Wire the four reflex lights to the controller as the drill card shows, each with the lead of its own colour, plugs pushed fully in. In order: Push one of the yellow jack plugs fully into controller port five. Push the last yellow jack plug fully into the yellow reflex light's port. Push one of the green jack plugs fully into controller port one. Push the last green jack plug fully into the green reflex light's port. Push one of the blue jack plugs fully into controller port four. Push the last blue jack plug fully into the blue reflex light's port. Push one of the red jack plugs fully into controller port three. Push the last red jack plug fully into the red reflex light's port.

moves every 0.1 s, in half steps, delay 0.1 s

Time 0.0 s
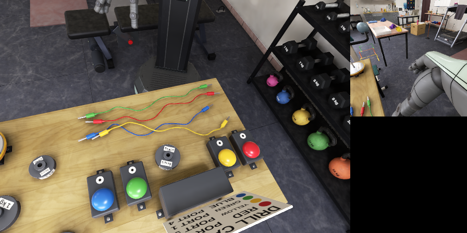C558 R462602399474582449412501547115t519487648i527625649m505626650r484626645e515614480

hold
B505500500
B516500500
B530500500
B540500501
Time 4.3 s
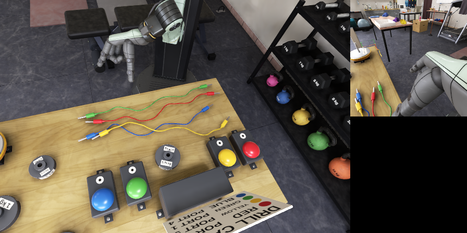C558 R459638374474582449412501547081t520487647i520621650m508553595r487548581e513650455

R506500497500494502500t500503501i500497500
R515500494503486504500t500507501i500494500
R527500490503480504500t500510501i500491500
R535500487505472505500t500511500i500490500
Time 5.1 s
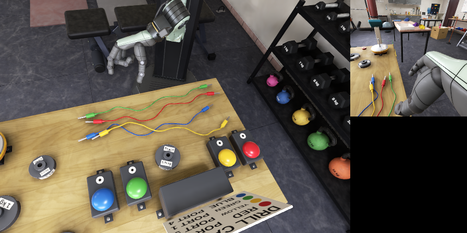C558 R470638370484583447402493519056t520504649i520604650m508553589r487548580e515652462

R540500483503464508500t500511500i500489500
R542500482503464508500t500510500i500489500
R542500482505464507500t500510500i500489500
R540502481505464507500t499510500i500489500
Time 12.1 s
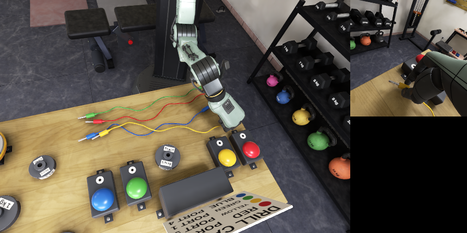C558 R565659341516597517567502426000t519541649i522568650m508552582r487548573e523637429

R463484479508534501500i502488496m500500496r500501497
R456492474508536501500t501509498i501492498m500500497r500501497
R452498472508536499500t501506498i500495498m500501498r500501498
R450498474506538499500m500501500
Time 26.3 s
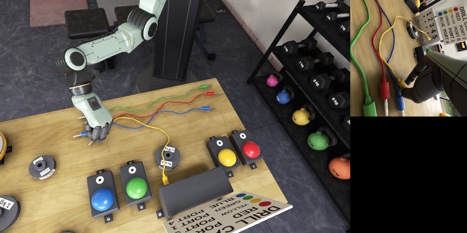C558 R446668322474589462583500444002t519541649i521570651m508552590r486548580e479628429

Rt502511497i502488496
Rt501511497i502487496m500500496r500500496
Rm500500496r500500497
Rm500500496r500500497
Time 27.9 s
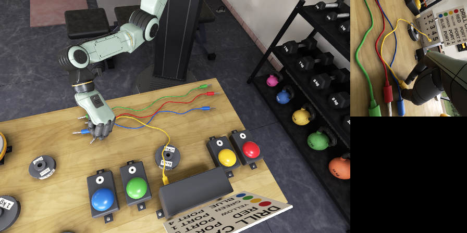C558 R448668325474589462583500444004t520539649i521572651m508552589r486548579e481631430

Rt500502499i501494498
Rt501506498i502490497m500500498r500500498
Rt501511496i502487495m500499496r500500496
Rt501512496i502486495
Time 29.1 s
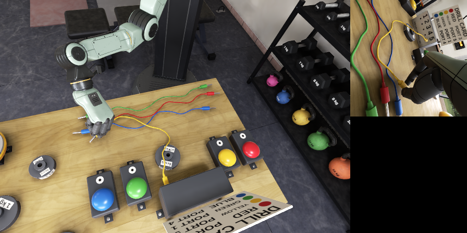C558 R448663325477590463580495440000t520541648i522568650m508553579r486550570e480630430

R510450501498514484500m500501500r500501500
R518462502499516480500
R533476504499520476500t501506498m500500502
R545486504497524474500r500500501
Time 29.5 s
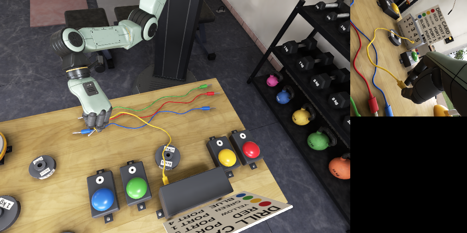C558 R451653325484592464572486432001t520541649i522568651m508553578r486551569e480630431

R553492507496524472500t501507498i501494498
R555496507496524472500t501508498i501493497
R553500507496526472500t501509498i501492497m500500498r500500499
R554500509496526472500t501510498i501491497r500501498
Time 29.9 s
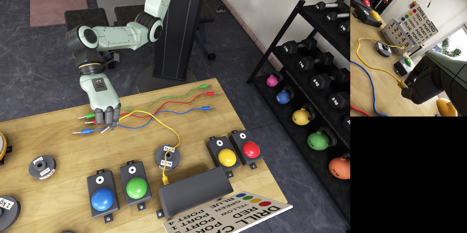C558 R462651327497593464554471421000t520541648i522568651m508553579r486551570e486637437

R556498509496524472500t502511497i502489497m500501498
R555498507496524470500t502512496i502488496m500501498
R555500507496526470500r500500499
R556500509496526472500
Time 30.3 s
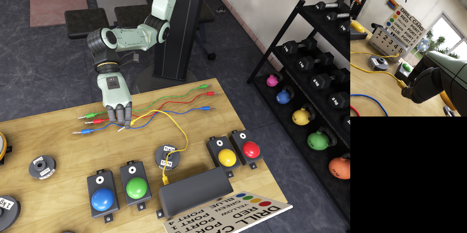C558 R475650328510591461530460413000t520542648i522568651m508554577r486552568e494643445

R556500509496524472500
R556498509496524472500
R556498509496526470500
R556500509496526470500
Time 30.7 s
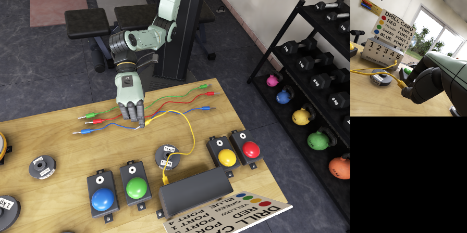C558 R490650330522586455499454411000t520542648i522567651m508554576r486552568e505650456

R556500509496524472500
R558500508496524472500
R558500508496526472500
R558500510496526470500
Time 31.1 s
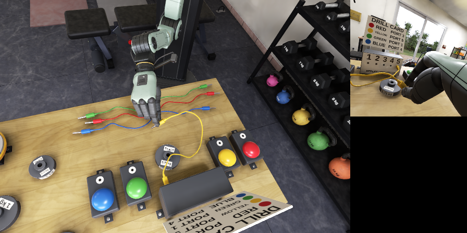C558 R501650331530580448475454415000t520542648i522567651m508554576r486552568e510652463

R556500511496526470500
R556502509498524472500
R556500509496524472500
R553500507496524472500
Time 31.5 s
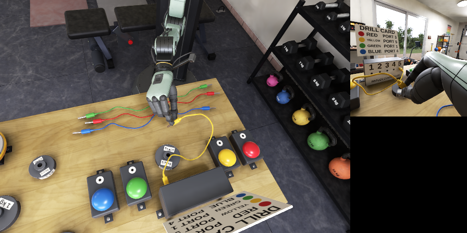C558 R514649333536571440449461423000t520542648i522568651m508554576r486552568e515654472

R553500507499522474500
R553500507499522474500
R554502509496524472500
R554502509496524472500
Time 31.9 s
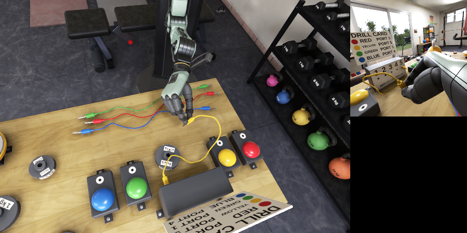C558 R526649335538563432429472435000t520542648i522568651m508554576r486552568e518654476

R556500509498524472500
R558498508498524472500
R557500506496524472500
R555500507496524472500
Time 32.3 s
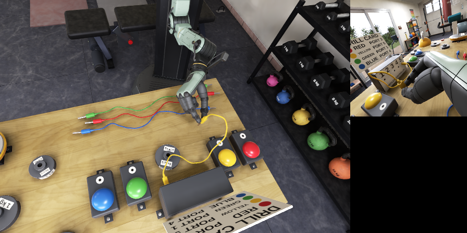C558 R540649337536552422412489453000t520542648i522568651m508554576r486552568e521654474

R545500506499520476500
R533500506500514484500
R521500503499508490500
R508500501t502508498i501493498
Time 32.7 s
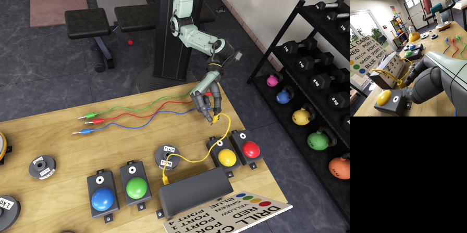C558 R549648338532545416406502466000t520542648i522568651m508554576r486552568e524653471

Rt502505499i500496499m500499501
Rm500499502r500499502
Ri501495498m500499503
Rr500499502
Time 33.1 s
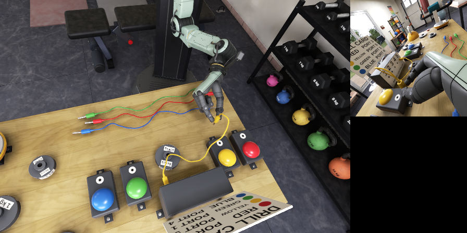C558 R550648338532544416406503466000t521541649i521569651m508553577r486551569e524653471

hold
hold
hold
R507502479
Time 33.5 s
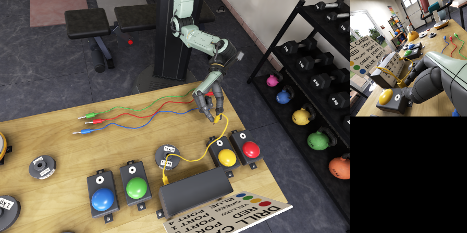C558 R550648338532544416406503466000t521541649i522568650m508553579r486550570e524653471

R515506458
R519508447
R521510445t501507498i501494498
R518508453t501508498i501492498m500500499
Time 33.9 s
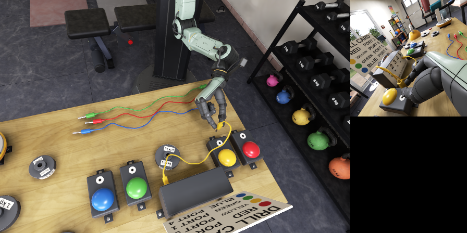C558 R553650328532544416406503466000t521541649i522568650m508553579r486550570e528651462

R513504464t501509497m500500498r500501499
R508502481t501510497i501490497r500501498
R503500494t501509497i502491497m500501498
Rt500507498i501492498
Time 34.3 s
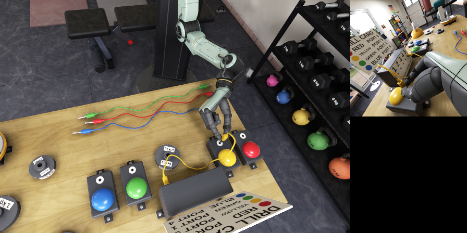C558 R556651322532544416406503466000t521542648i522568651m508553577r486551568e530650457

Rt500505499i501495499m500501500
Rm500499502r500500501
Ri501494498r500499502
Rm500499502
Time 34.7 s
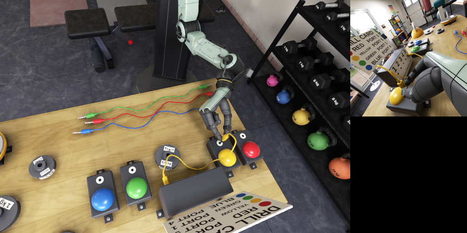C558 R556651322532544416406503466000t520542649i522569651m508554578r486551568e530650457

R500502502
R498510502498500500500
R501520504494500501500
R501522504
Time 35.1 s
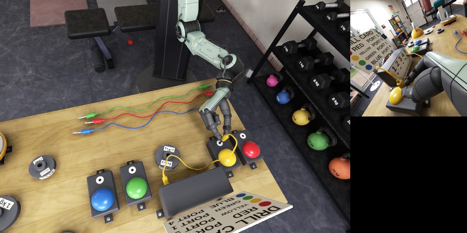C558 R555652322532543416406503466000t520542649i522568651m508553579r486550570e530650459

R500518502
R500518500
R500518500
R500518500
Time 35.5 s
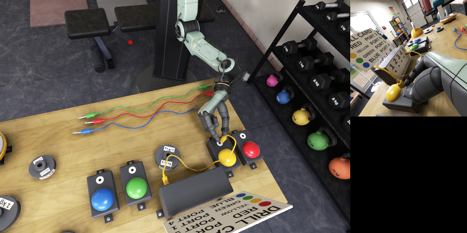C558 R556656322532542415406502466000t520542649i522568651m508553579r486550570e529651460

R500518500t500506498m500500501r500500501
R500512500t500508497i501494498m500501500
R500508500t500506498i501495498
Rt500507498i501494498m500500499r500500499
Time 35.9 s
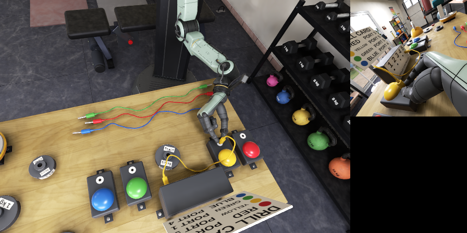C558 R556659323532542415406502466000t521543648i522568650m508554579r486550571e529651460

Ri501493498m500500498r500501498
Rt500506498i501494498
R500502498t500502499i500498499m500501500r500500501
R500500498502500500500t500499500i500501500m500500501
hold
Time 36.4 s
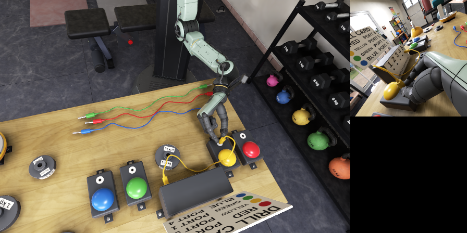C558 R555659323532542415406502466000t522542648i522568650m508554578r486551570e529651460

R502500498502500502500t500499500i500501500
R501494496504500503500t500499500i500501500
R503488496509500505500t500497500i500503500
R505482493509500505500t499494500i499507499m500500502r500499503
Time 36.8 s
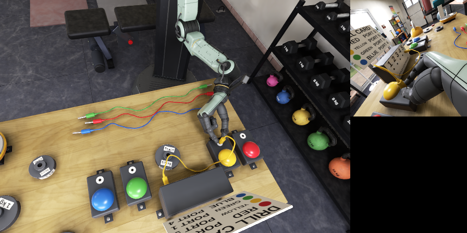C558 R556658322531546417406501466003t521540648i522570650m508554578r486551571e530650458

R505480491509500505500t498499500i499499499m499499511r500498509
R501484494509500505500t500512497i502486496m500499509r500498507
R501490496508500503500t501525493i504473492m500499503r500500501
R502494498504500501500t500499501i500502501m500500503r500500502
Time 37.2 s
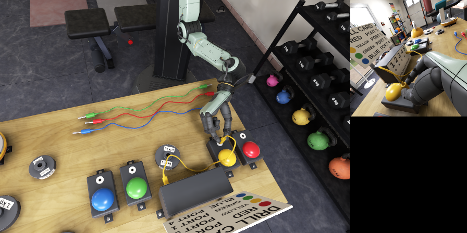C558 R556655321529552420406501466001t520540648i522568649m508553587r486548578e531649455

Rt501509498i501492497m500500501r501500500
R500498500t503521492i504481491m500500498r500500498
R500500500t504528489i505472487
R500502500m500500496r500500497
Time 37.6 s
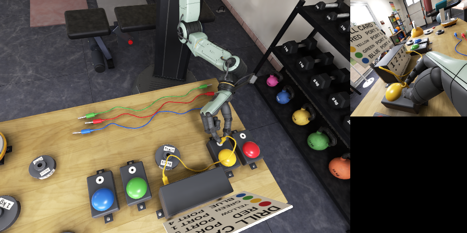C558 R556655321529553420406501466000t519542648i522568649m508553586r487549576e532649454

R500504500t504528489i504472487m500500496r500500497
R500510500m500500496r500500497
R500516500m500500496r500501497
R500524500t504528489m500500496r500501497
